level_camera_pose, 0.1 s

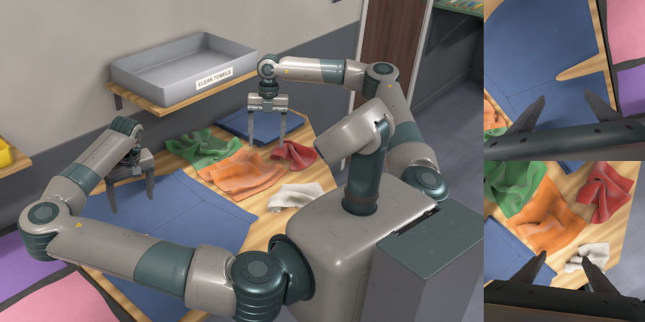R 81 843 1358, -2 99 -15, 100 1 -8, 90. L -317 867 1078, -9 98 15, -83 1 -55, 99. Base. Camera 1015, 0 56 83, 100 0 0
R520711590498599485600501492090 L421717520491598515417501445099 B500500500

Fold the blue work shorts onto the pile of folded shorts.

R516715587494598481597501474085 L417719520488597519416500446095
